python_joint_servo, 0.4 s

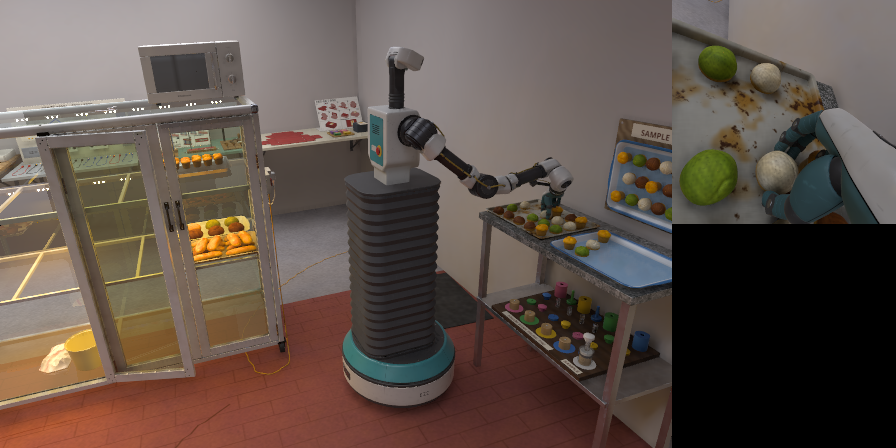R joints 43 14 62 44 -88 -62, 594 -257 23, 0 0 -100, 51 86 0, 41, tips 15 18 124, 24 74 125, 6 74 125, -10 40 65, -21 39 58. Torso joints 394. Base. Camera -850 -1792 807, 28 88 -38, 95 -32 -5
arm.servo_j([0.745, 0.240, 1.078, 0.768, -1.529, -1.088])
arm.gripper.move(0.041)
arm.move_thumb(0.015, 0.018, 0.124)
arm.move_index(0.024, 0.074, 0.125)
arm.move_middle(0.006, 0.074, 0.125)
arm.move_ring(-0.010, 0.040, 0.065)
arm.move_little(-0.021, 0.039, 0.058)
torso.move(0.394)
base.move(0.000, 0.000, 0.000)

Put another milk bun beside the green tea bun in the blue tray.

arm.servo_j([0.732, 0.328, 1.270, 0.835, -1.647, -0.940])
arm.gripper.move(0.025)
arm.move_thumb(0.016, 0.024, 0.124)
arm.move_index(0.024, 0.070, 0.125)
arm.move_middle(0.006, 0.071, 0.124)
arm.move_ring(-0.010, 0.040, 0.060)
arm.move_little(-0.020, 0.041, 0.055)
